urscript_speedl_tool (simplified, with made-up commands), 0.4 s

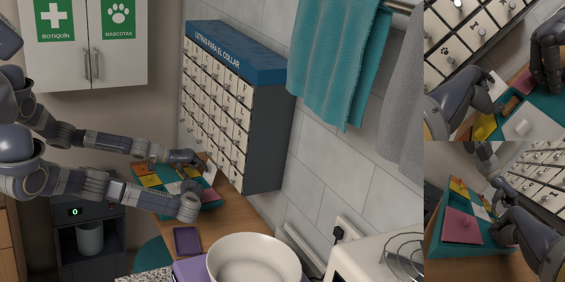R -23 926 1299, 7 83 55, -4 -55 83, 0, tips 14 49 121, 22 51 126, 4 50 125, -12 47 122, -27 49 109. L 7 890 1416, 59 81 8, -81 59 -4, 37, tips 15 -11 125, 15 -82 125, 6 -44 75, -10 -40 67, -21 -39 60. Camera 965, 3 47 88, 100 -7 0

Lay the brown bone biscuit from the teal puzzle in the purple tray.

right: speedl(in_tool([0.000, 0.000, 0.000, 0.00, 0.00, 0.00]), a=5)
right: rq_move(255)
right: set_thumb([0.000, 0.000, 0.000])
right: set_index([0.000, 0.000, 0.000])
right: set_middle([0.000, 0.000, 0.000])
right: set_ring([0.000, 0.000, 0.000])
right: set_little([0.000, 0.000, 0.000])
left: speedl(in_tool([0.008, 0.025, 0.020, -0.60, -0.15, 0.35]), a=5)
left: rq_move(156)
left: set_thumb([0.000, 0.000, 0.000])
left: set_index([0.000, 0.000, 0.000])
left: set_middle([0.000, 0.000, 0.000])
left: set_ring([0.000, 0.000, 0.000])
left: set_little([0.000, 0.000, 0.000])
